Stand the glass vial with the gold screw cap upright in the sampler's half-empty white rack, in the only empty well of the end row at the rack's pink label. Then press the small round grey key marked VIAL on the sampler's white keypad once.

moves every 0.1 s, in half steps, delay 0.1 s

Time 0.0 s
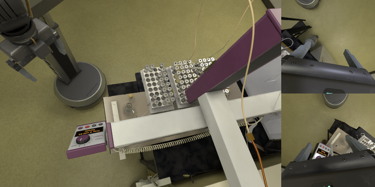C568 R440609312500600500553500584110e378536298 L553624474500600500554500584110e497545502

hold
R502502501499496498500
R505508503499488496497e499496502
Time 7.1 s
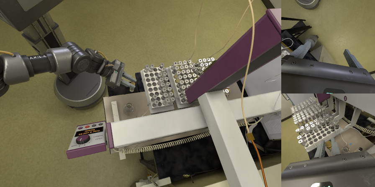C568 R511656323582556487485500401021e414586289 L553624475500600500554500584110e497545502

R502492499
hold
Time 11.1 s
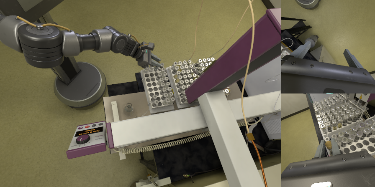C568 R543661356583556501501500400021e440595319 L553624474500600500554500584110e497545502

R500508500
R500516500
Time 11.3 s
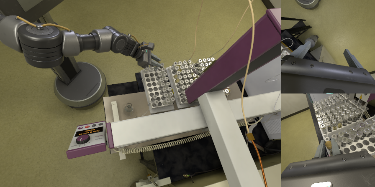C568 R543661356583556501501500400021e440595319 L553624474500600500554500584110e497545502

R500522500
R499518498500500500511
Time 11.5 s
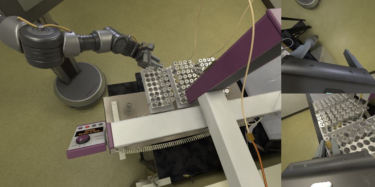C568 R543663356583556501501500400021e440596319 L553624475500600500554500584110e497545502

R499512498
hold
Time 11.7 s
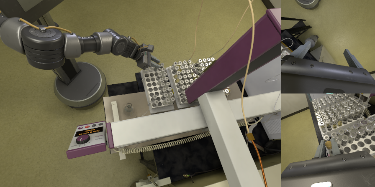C568 R543665356583556501501500400021e440597319 L553624474500600500554500584110e497545502

hold
hold
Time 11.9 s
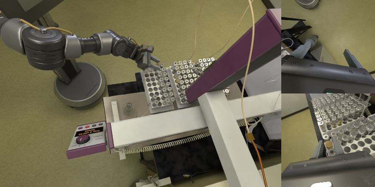C568 R543666356583556501501500400032e440598319 L553624474500600500554500584110e497545502

hold
R500486500
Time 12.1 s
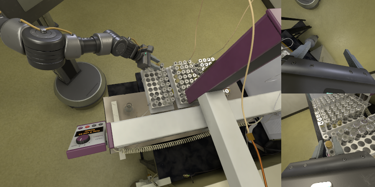C568 R543665356583556501501500400032e440598319 L553624475500600500554500584110e497545502

R500470500
R498444499
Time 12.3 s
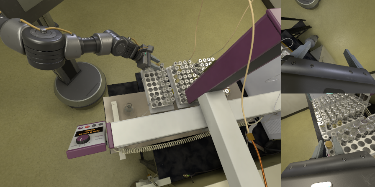C568 R543665356583556501501500400032e440597319 L553624474500600500554500584110e497545502

R493428496500502500497e492446494
R481428485498504501500e486436490
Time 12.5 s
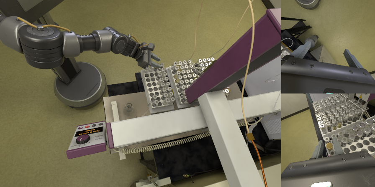C568 R543660356583556501501500400032e440594319 L553624474500600500554500584110e497545502

R465440469494506502500e478444477
R436464440490512503496e466452458
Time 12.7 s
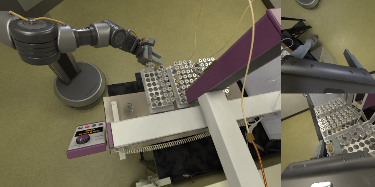C568 R541652355583556500500500400029e439588318 L553624474500600500554500584110e497545502

R412482418487518506491
R395492402485522507500
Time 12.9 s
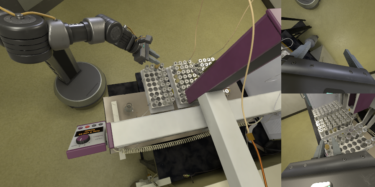C568 R536648350582557495496497400025e435583314 L553625475500600500554500584110e497545502

R391494397485524507495
R391496402485522507500e451462454
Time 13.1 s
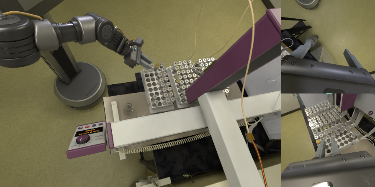C568 R525647340580558486489491401020e430579308 L553624474500600500554500584110e497545502

R393498403485522507495e453462462
R392496401483524507500
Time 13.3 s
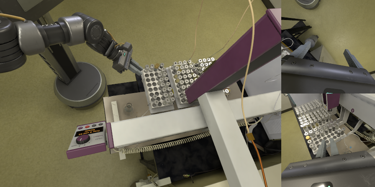C568 R514647331578559477482487403015e425575303 L553624474500600500554500584110e497545502

R390498400484524509500
R390496400484524509500
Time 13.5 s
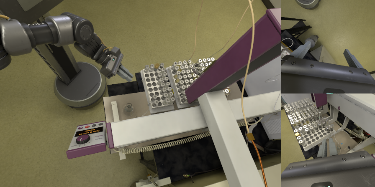C568 R503646321575559468475481405010e420572299 L553624475500600500554500584110e497545502

R392498399485522507490e458470477
R406504405487520506500e462482478
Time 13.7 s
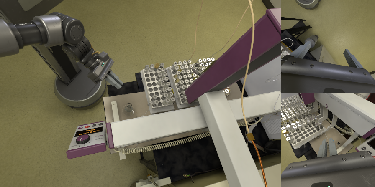C568 R492645311570559460468475409010e415569296 L553624475500600500554500584110e497545502

R423514411489518505500e462496472
R449530423491514505500e469522466
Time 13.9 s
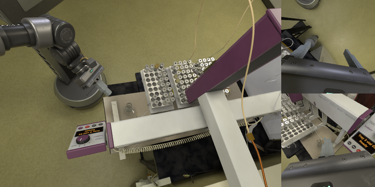C568 R482645302566558452463471412000e411566293 L553624474500600500554500584110e497545502

R474540437495508504500e473536466
R492540452
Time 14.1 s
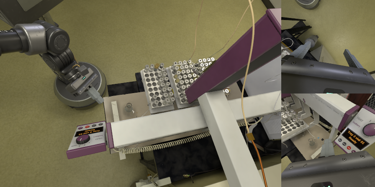C568 R476648294563557448459467415000e407568290 L553624475500600500554500584110e497545502

R501530468
R502514487
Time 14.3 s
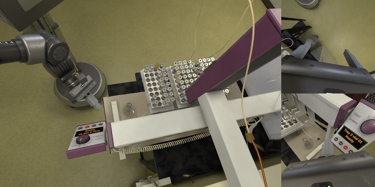C568 R475652289562557446458466416000e404572287 L553624474500600500554500584110e497545502

hold
R501500502
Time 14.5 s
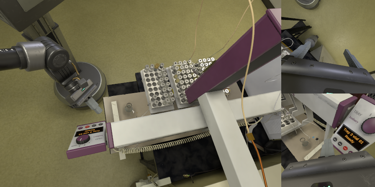C568 R476654287561558446458466416000e403574285 L553624474500600500554500584110e497545502

hold
hold
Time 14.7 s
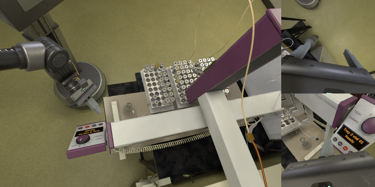C568 R476654287562557446458466416000e403574285 L553624474500600500554500584110e497545502

hold
R501504491
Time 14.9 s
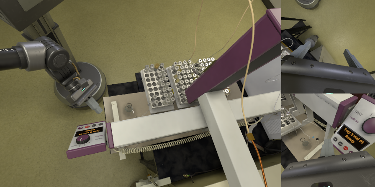C568 R476654287562557446458466416000e403574285 L553624475500600500554500584110e497545502

R504510484e487526483
R506520471e475544472
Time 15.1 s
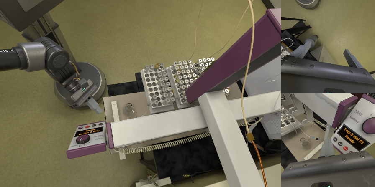C568 R476654286562557446458466416000e403575285 L553624474500600500554500584110e497545502

R509528462e470548469
R507526462
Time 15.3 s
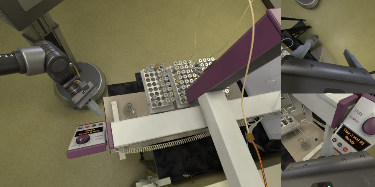C568 R477656284561558446458466416000e401579282 L553624475500600500554500584110e497545502

R506518473
R504512484
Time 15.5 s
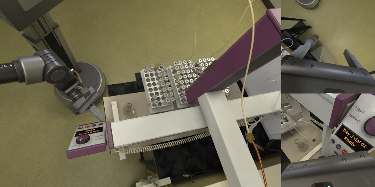C568 R478659280561558446458466416000e398582280 L553624474500600500554500584110e497545502

R503508489
hold
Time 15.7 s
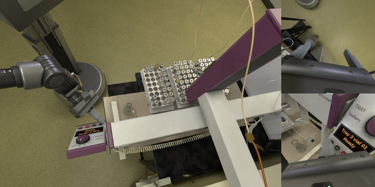C568 R478661278561558446458466416000e396584279 L553624474500600500554500584110e497545502

hold
hold
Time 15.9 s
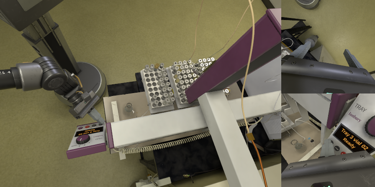C568 R478661278562557446458466416000e395584278 L553624475500600500554500584110e497545502

hold
hold
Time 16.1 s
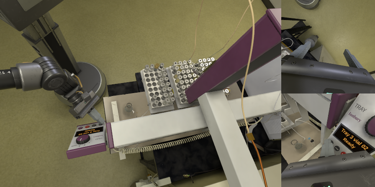C568 R478661277562557446458466416000e395584278 L553624475500600500554500584110e497545502

R499496509
R496484522500500500515
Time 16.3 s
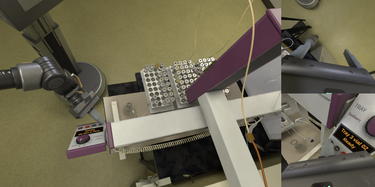C568 R478661277562557446458466416000e395584278 L553624475500600500554500584110e497545502

R491466547
R485446567500500500540
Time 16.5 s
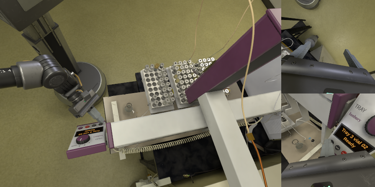C568 R478660279562557446458466416000e397583279 L553624474500600500554500584110e497545502

R484434578498500501539e562426559
R483432576498502501537e566402578
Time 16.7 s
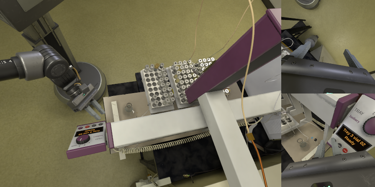C568 R476655285562558447458467416029e401579282 L553624474500600500554500584110e497545502

R488448556e553406578
R490466535e533426561
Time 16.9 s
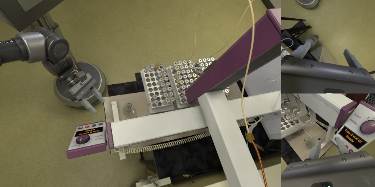C568 R475648293562557446458466416058e407570289 L553624474500600500554500584110e497545502

R494486514e514460533
Re507484515
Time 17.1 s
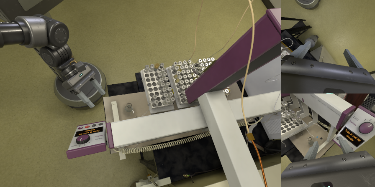C568 R474644297562557446458466416066e411562296 L553624475500600500554500584110e497545502

hold
hold
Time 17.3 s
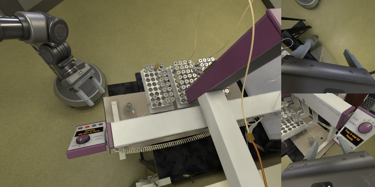C568 R474644298561557446458466416066e411561297 L553624475500600500554500584110e497545502

hold
R501498502
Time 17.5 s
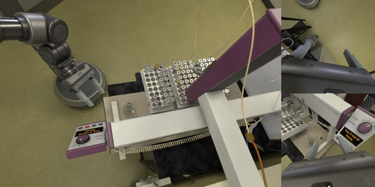C568 R473644297561557446457466416066e411560297 L553624474500600500554500584110e497545502

hold
hold
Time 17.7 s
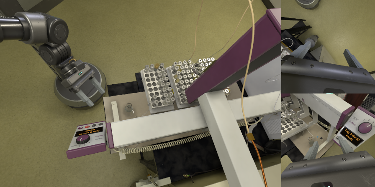C568 R474644298561557446458466416066e411560297 L553624475500600500554500584110e497545502

hold
hold
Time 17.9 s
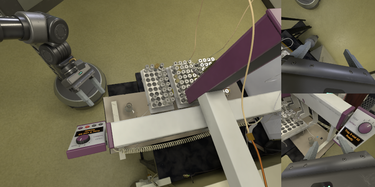C568 R474644298561557446458466416066e411560297 L553624475500600500554500584110e497545502

hold
hold
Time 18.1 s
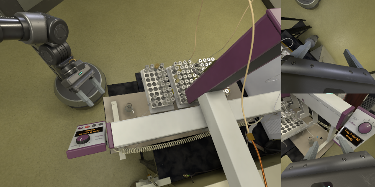C568 R474644298561557446458466416066e411560297 L553624474500600500554500584110e497545502

hold
hold
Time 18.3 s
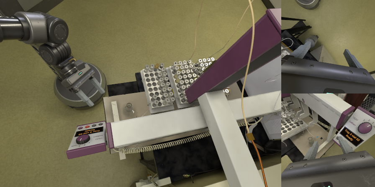C568 R474644298561557446458466416066e411560297 L553624475500600500554500584110e497545502

hold
hold
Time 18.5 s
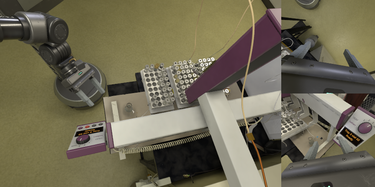C568 R474644298561557446458466416066e411560297 L553624475500600500554500584110e497545502

hold
hold
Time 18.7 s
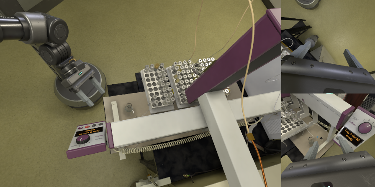C568 R474644298561557446458466416066e411560297 L553624474500600500554500584110e497545502

done
